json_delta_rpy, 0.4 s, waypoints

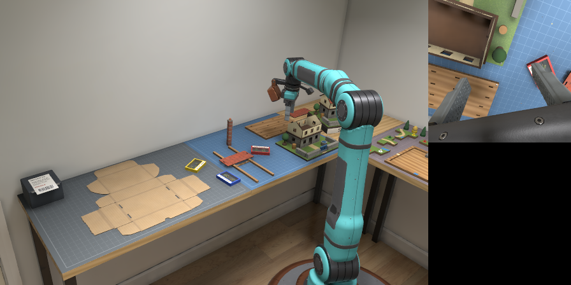R 603 -271 171, 0 -1 -100, -51 86 -1, 84. Base. Camera -554 1078 942, 69 -55 -47, -61 -79 3

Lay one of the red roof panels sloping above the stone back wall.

{"arm": {"position": {"x": 15.5, "y": 128.9, "z": -35.8}, "rotation": {"roll": 0.5, "pitch": -0.1, "yaw": 32.1}}, "base": {"forward": 0.0, "left": -0.3, "turn_left": 0.0}}
